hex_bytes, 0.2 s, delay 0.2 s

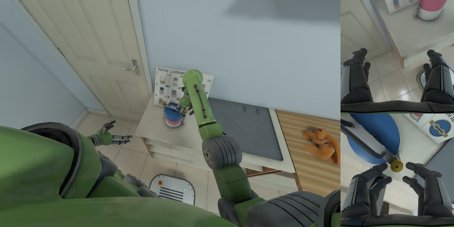R 100 577 402, 0 100 0, 94 0 33, 39, tips 18 -28 146, 18 27 146, -18 20 147, -18 -21 146. L -302 634 299, 39 68 62, 77 13 -62, 126, tips 18 74 147, 18 -74 147, -18 -74 147, -18 74 147. Base. Camera 767, 0 83 56, 100 0 0

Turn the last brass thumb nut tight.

7F582669F7FF80081CBB9800800800800800800800800800800800800800800800800800800000800800800800800800800800800800800800800800800
